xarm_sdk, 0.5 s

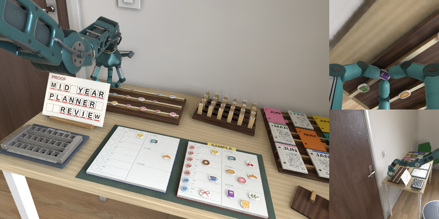R 687 44 22, 2 6 -100, -96 -29 -3, 18, tips 0 -17 136, 15 9 136, -15 9 137. Base. Camera -62 -282 410, 85 11 -51, 18 -98 8
arm.set_servo_cartesian([687.3, 43.8, 22.4, -178.2, 2.8, -73.3])
arm.set_gripper_position(101)
arm.move_thumb(0.0, -16.8, 136.4)
arm.move_index(14.9, 8.6, 136.0)
arm.move_middle(-15.0, 8.6, 136.7)
base.move(0.0, 0.0, 0.0)

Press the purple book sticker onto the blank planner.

arm.set_servo_cartesian([687.1, 44.5, 20.7, -178.3, 2.9, -73.3])
arm.set_gripper_position(7)
arm.move_thumb(0.0, -13.3, 133.6)
arm.move_index(8.9, 5.1, 132.2)
arm.move_middle(-7.5, 4.4, 132.2)
base.move(-0.1, 0.0, 0.0)
